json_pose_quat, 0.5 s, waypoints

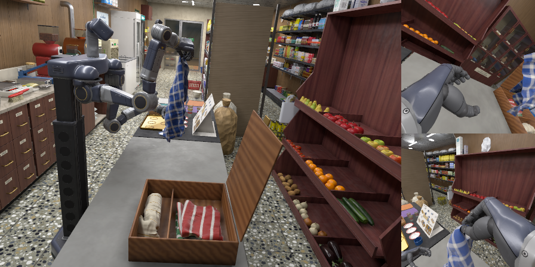R 520 -89 647, 1 71 -70, 86 36 38, 0, tips 16 37 125, 21 49 125, 4 47 126, -12 47 122, -27 50 109. L 443 191 236, 24 -93 -26, -97 -25 0, 70, tips 14 -4 124, 21 -89 126, 4 -89 126, -12 -90 122, -28 -91 108. Base. Camera 590 -1517 745, 3 94 -33, 100 0 8
{"right": {"position": [0.520, -0.089, 0.647], "rotation": [0.183, -0.456, -0.803, -0.338], "gripper": 0.000, "thumb": [0.016, 0.037, 0.125], "index": [0.021, 0.049, 0.125], "middle": [0.004, 0.047, 0.126], "ring": [-0.012, 0.047, 0.122], "little": [-0.027, 0.050, 0.109]}, "left": {"position": [0.443, 0.191, 0.236], "rotation": [0.372, 0.627, -0.487, 0.481], "gripper": 0.070, "thumb": [0.014, -0.004, 0.124], "index": [0.021, -0.089, 0.126], "middle": [0.004, -0.089, 0.126], "ring": [-0.012, -0.090, 0.122], "little": [-0.028, -0.091, 0.108]}, "base": [0.000, 0.000, 0.000]}

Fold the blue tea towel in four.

{"right": {"position": [0.520, -0.091, 0.647], "rotation": [0.153, -0.393, -0.850, -0.316], "thumb": [0.017, 0.059, 0.116], "index": [0.020, 0.037, 0.121], "middle": [0.005, 0.041, 0.123], "ring": [-0.012, 0.048, 0.122], "little": [-0.027, 0.051, 0.109]}, "left": {"position": [0.444, 0.191, 0.236], "thumb": [0.015, -0.004, 0.124]}}
